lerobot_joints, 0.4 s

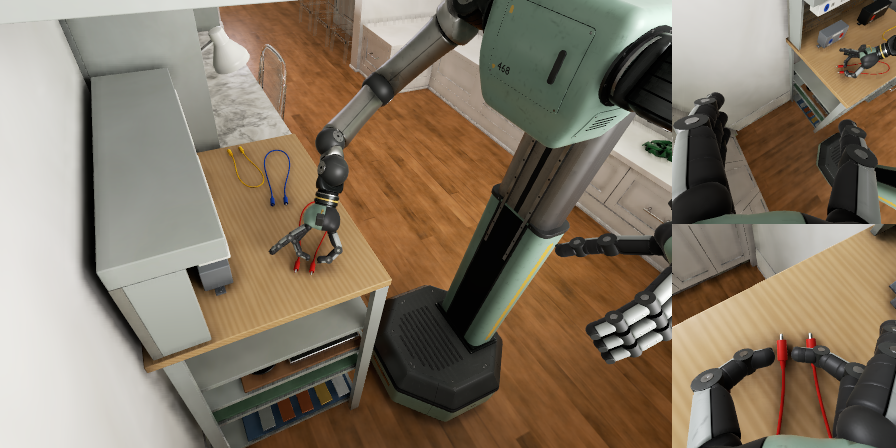R joints 24 32 -46 94 -40 -31 123, 563 -45 28, 42 50 -76, 85 -50 15, 17, tips 0 -19 128, 23 101 130, 0 15 130, -23 101 130. L joints 111 120 -80 140 -68 19 172, 386 404 414, 65 -34 -68, -56 -82 -13, 126, tips 0 76 145, 23 -74 147, 0 -74 147, -23 -74 147. Torso joints 922. Base. Camera 788 517 783, -32 -63 -71, -91 41 5
{"right_j1.pos": 24.2, "right_j2.pos": 31.5, "right_j3.pos": -46.5, "right_j4.pos": 93.6, "right_j5.pos": -39.6, "right_j6.pos": -31.1, "right_j7.pos": 123.0, "right_grip.pos": 13, "right_thumb_x.pos": 0.0, "right_thumb_y.pos": -19.0, "right_thumb_z.pos": 128.1, "right_index_x.pos": 23.0, "right_index_y.pos": 101.1, "right_index_z.pos": 130.2, "right_middle_x.pos": 0.0, "right_middle_y.pos": 15.3, "right_middle_z.pos": 129.5, "right_ring_x.pos": -23.0, "right_ring_y.pos": 101.1, "right_ring_z.pos": 130.2, "left_j1.pos": 111.0, "left_j2.pos": 120.1, "left_j3.pos": -79.6, "left_j4.pos": 139.7, "left_j5.pos": -67.7, "left_j6.pos": 18.5, "left_j7.pos": 172.2, "left_grip.pos": 100, "left_thumb_x.pos": 0.0, "left_thumb_y.pos": 75.8, "left_thumb_z.pos": 144.9, "left_index_x.pos": 23.0, "left_index_y.pos": -74.1, "left_index_z.pos": 146.5, "left_middle_x.pos": 0.0, "left_middle_y.pos": -74.1, "left_middle_z.pos": 146.5, "left_ring_x.pos": -23.0, "left_ring_y.pos": -74.1, "left_ring_z.pos": 146.5, "t1.pos": 922.4, "forward.pos": 0.0, "left.pos": 0.0, "turn_left.pos": 0.0}

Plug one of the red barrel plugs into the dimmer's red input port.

{"right_j1.pos": 23.7, "right_j2.pos": 31.0, "right_j3.pos": -47.0, "right_j4.pos": 92.2, "right_j5.pos": -38.0, "right_j6.pos": -30.5, "right_j7.pos": 121.3, "right_grip.pos": 15, "right_thumb_x.pos": 0.0, "right_thumb_y.pos": -19.5, "right_thumb_z.pos": 128.9, "right_index_x.pos": 23.0, "right_index_y.pos": 103.0, "right_index_z.pos": 129.2, "right_middle_x.pos": 0.0, "right_middle_y.pos": 17.6, "right_middle_z.pos": 130.7, "right_ring_x.pos": -23.0, "right_ring_y.pos": 103.0, "right_ring_z.pos": 129.2, "left_j1.pos": 111.0, "left_j2.pos": 120.1, "left_j3.pos": -79.6, "left_j4.pos": 139.7, "left_j5.pos": -67.7, "left_j6.pos": 18.5, "left_j7.pos": 172.2, "left_grip.pos": 100, "left_thumb_x.pos": 0.0, "left_thumb_y.pos": 75.8, "left_thumb_z.pos": 144.9, "left_index_x.pos": 23.0, "left_index_y.pos": -74.1, "left_index_z.pos": 146.5, "left_middle_x.pos": 0.0, "left_middle_y.pos": -74.1, "left_middle_z.pos": 146.5, "left_ring_x.pos": -23.0, "left_ring_y.pos": -74.1, "left_ring_z.pos": 146.5, "t1.pos": 922.4, "forward.pos": 0.1, "left.pos": 0.1, "turn_left.pos": 0.0}
